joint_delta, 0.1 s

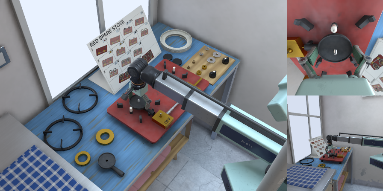R joints -46 96 127 127 0 -96 -86, 539 513 71, 0 0 -100, 74 68 0, 96. Torso joints 536. Base. Camera -433 630 1241, 65 -9 -75, -14 -99 0

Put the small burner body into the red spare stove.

R499504500500500496501500 B500500500
